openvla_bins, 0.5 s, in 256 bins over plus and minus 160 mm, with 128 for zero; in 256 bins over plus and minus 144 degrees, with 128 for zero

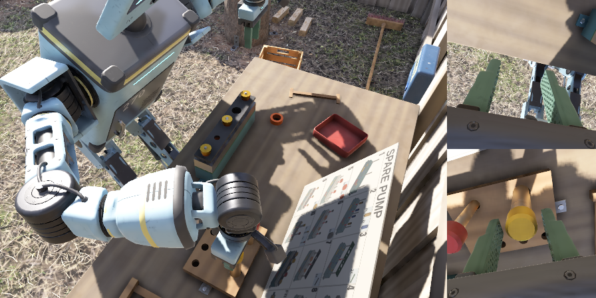R 25 215 684, 1 64 77, -47 68 -56, 44. L 88 -341 1033, 2 64 77, -45 69 -56, 46. Base. Camera 784, -1 -64 -77

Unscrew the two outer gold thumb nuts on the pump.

127 115 118 128 130 131 107 116 201 94 128 124 124 106 128 128 128
